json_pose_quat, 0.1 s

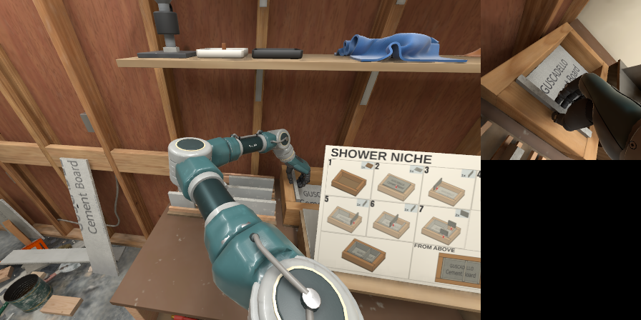R 120 -709 117, 2 0 -100, -91 -41 -2, 14, tips 15 32 125, 21 62 126, 4 60 126, -13 58 122, -27 57 109. Base. Head -66 33. Camera 89 -88 602, 34 -76 -55, -91 -41 0
{"arm": {"position": [0.120, -0.709, 0.117], "rotation": [0.007, -0.840, 0.543, -0.008], "gripper": 0.014, "thumb": [0.015, 0.032, 0.125], "index": [0.021, 0.062, 0.126], "middle": [0.004, 0.060, 0.126], "ring": [-0.013, 0.058, 0.122], "little": [-0.027, 0.057, 0.109]}, "base": [0.000, 0.000, 0.000], "head": [-1.152, 0.576]}

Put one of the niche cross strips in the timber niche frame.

{"arm": {"position": [0.120, -0.707, 0.138], "rotation": [0.007, -0.842, 0.540, -0.007], "gripper": 0.028, "thumb": [0.015, 0.025, 0.125], "index": [0.021, 0.069, 0.126], "middle": [0.004, 0.068, 0.126], "ring": [-0.013, 0.068, 0.122], "little": [-0.028, 0.069, 0.109]}, "head": [-1.151, 0.577]}
